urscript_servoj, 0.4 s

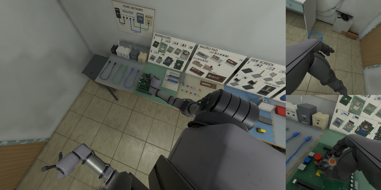R joints -6 18 76 -22 -45 101, 443 -488 70, 38 10 -92, 26 -96 0, 51, tips 15 13 124, 23 80 125, 5 79 124, -12 43 56, -28 40 51. L joints 5 2 94 -35 -81 149, 501 402 215, 75 17 -65, 52 -75 41, 96, tips 15 12 123, 26 -105 124, 5 -106 125, -16 -106 122, -40 -102 103. Torso joints 639. Base. Camera 193 -46 926, 21 -29 -93, -81 -59 0
servoj([-0.0994, 0.3105, 1.3236, -0.3899, -0.7800, 1.7648]) # right
rq_move(119) # right
set_thumb([0.015, 0.013, 0.124]) # right
set_index([0.023, 0.080, 0.125]) # right
set_middle([0.005, 0.079, 0.124]) # right
set_ring([-0.012, 0.043, 0.056]) # right
set_little([-0.028, 0.040, 0.051]) # right
servoj([0.0849, 0.0280, 1.6374, -0.6081, -1.4074, 2.6019]) # left
rq_move(0) # left
set_thumb([0.015, 0.012, 0.123]) # left
set_index([0.026, -0.105, 0.124]) # left
set_middle([0.005, -0.106, 0.125]) # left
set_ring([-0.016, -0.106, 0.122]) # left
set_little([-0.040, -0.102, 0.103]) # left
set_torso([0.639])
set_base([0.000, 0.000, 0.0000])

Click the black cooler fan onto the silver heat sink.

servoj([-0.0863, 0.2905, 1.2597, -0.4194, -0.7460, 1.7868]) # right
rq_move(159) # right
set_thumb([0.021, 0.066, 0.104]) # right
set_index([0.022, 0.053, 0.119]) # right
set_middle([0.005, 0.054, 0.117]) # right
set_ring([-0.012, 0.043, 0.055]) # right
servoj([0.0845, 0.0338, 1.6454, -0.6033, -1.4144, 2.5972]) # left
set_torso([0.637])
set_base([0.000, 0.000, 0.0003])
